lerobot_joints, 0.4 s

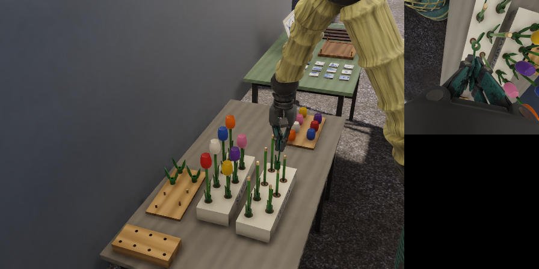R joints 155 3 -58 132 35 -36 32, 359 -586 261, 0 1 -100, 89 -45 0, 3. Torso joints 617. Base. Camera 619 574 1043, 1 -85 -53, -100 3 -5
{"j1.pos": 154.6, "j2.pos": 3.5, "j3.pos": -57.7, "j4.pos": 132.2, "j5.pos": 34.7, "j6.pos": -36.3, "j7.pos": 31.8, "grip.pos": 2, "t1.pos": 617.4, "forward.pos": 0.0, "left.pos": 0.0, "turn_left.pos": 0.0}

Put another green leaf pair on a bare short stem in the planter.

{"j1.pos": 154.4, "j2.pos": 4.6, "j3.pos": -57.4, "j4.pos": 132.5, "j5.pos": 35.0, "j6.pos": -34.8, "j7.pos": 31.2, "grip.pos": 0, "t1.pos": 617.4, "forward.pos": 0.0, "left.pos": 0.0, "turn_left.pos": 0.0}
